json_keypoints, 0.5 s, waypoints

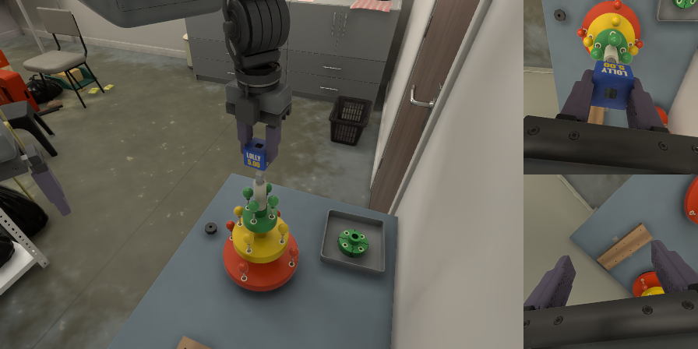R 376 -380 1149, 0 0 -100, 0 100 0, 94. L 408 -24 1115, 0 0 -100, 91 43 0, 41. Base. Camera 744 -276 1429, -59 45 -67, 61 79 -1
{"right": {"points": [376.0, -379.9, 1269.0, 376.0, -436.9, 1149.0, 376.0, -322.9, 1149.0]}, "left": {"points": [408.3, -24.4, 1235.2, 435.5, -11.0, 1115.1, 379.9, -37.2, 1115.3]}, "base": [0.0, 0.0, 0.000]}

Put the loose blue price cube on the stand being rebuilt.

{"right": {"points": [375.9, -379.9, 1269.0, 375.9, -436.9, 1149.0, 376.0, -322.9, 1149.0]}, "left": {"points": [407.8, -23.8, 1202.4, 431.9, -12.0, 1082.3, 382.6, -35.2, 1082.5]}, "base": [-0.3, 0.0, 0.000]}
